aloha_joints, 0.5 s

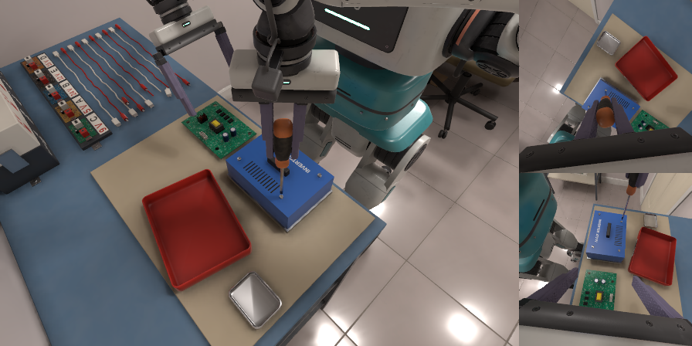R joints 87 71 -75 126 113 -76 -35, 353 -169 172, 0 50 -87, 100 0 -1, 128. L joints 132 25 -112 104 126 -81 111, 393 85 237, 0 1 -100, 68 -74 0, 29. Torso joints 318. Base. Camera 615 302 614, -35 -45 -82, -74 67 -5
[2.310, 0.433, -1.952, 1.816, 2.205, -1.416, 1.942, 0.23, 1.510, 1.239, -1.305, 2.196, 1.977, -1.326, -0.615, 1.00, 0.318, 0.000, 0.000, 0.000]

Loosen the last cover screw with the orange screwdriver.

[2.160, 0.477, -1.773, 1.824, 2.081, -1.531, 0.927, 0.00, 1.509, 1.240, -1.305, 2.197, 1.977, -1.325, -0.615, 1.00, 0.318, 0.000, 0.000, 0.000]
